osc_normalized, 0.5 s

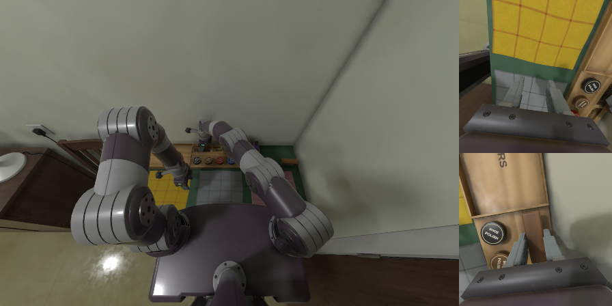R 555 174 59, 10 27 -96, 99 0 11, 33. L 296 212 113, -1 -1 -100, 100 1 -1, 45. Base. Head 0 58. Camera 12 2 849, 53 0 -85, 0 -100 0

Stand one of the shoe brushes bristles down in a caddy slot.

[-0.010, -0.014, -0.071, 0.000, 0.000, 0.000, 0.40, 0.000, 0.000, 0.000, 0.000, 0.000, 0.000, 0.03, 0.000, 0.000, 0.000, 0.000, 0.000]
